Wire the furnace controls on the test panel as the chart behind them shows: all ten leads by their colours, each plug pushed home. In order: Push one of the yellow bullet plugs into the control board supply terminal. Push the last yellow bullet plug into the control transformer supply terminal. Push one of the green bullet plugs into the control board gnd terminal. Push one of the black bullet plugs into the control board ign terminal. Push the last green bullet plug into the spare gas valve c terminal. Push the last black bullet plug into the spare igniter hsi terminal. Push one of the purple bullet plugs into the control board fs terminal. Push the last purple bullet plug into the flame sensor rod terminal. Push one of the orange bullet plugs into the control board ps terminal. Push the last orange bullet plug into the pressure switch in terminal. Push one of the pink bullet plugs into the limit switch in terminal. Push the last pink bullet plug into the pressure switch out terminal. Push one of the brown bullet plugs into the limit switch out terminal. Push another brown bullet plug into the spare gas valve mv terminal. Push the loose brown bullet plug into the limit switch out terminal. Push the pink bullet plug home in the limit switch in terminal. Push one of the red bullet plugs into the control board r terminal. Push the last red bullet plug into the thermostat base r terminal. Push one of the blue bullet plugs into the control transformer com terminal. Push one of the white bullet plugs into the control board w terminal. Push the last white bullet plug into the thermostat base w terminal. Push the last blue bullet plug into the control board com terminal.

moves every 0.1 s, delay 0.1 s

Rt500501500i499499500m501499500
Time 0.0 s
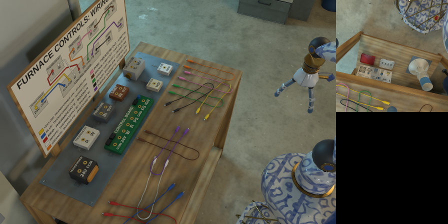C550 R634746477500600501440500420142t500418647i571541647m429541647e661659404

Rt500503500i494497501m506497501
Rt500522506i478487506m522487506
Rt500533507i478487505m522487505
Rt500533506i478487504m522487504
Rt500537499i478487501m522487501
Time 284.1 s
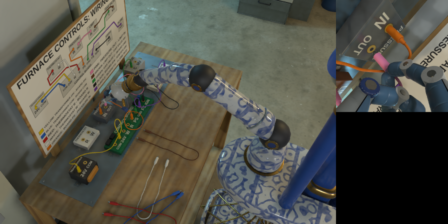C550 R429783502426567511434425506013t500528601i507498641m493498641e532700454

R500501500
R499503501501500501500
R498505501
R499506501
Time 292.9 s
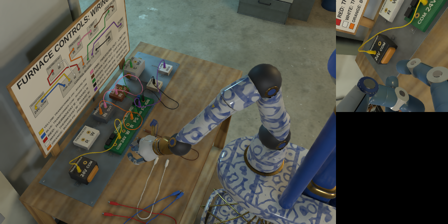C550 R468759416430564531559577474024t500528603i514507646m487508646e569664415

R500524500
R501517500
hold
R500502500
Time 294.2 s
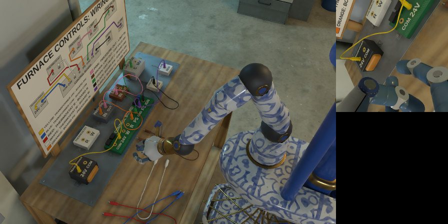C550 R472770426430564531559577474024t500528603i514507646m487508646e566667423

B501443502
B501441502
B501442501
B501446501
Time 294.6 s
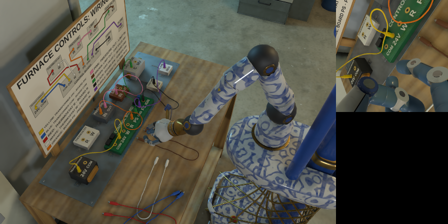C550 R482770448430564530559577475024t500528603i514507646m487508646e576667444

B501451501
B500459501
B500469501
B500480500
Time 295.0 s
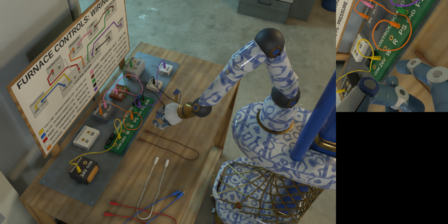C550 R490770467430564530559577475024t500528603i514507646m487508646e584667464

hold
hold
hold
hold
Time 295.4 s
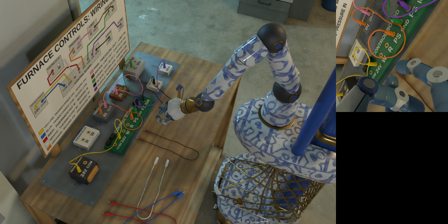C550 R492770471430564530559577475024t500528603i514507646m487508646e586667468

hold
hold
R500509500
R500519500
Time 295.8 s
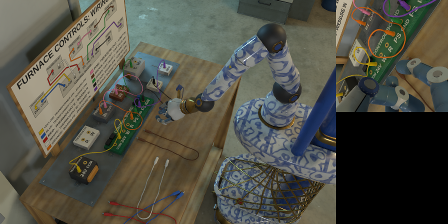C550 R492770471430564530559577475024t500528603i514507646m487508646e586667468

R499531499
R499538499
R499538499
R500534499
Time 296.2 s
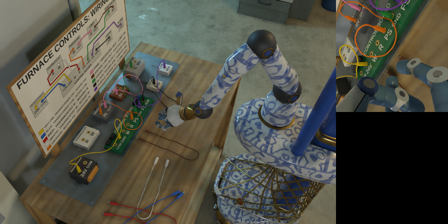C550 R492782471430564530559576475024t500528603i514507646m487508646e577673465

R501527500
R500519500500500500500
R500509500
hold
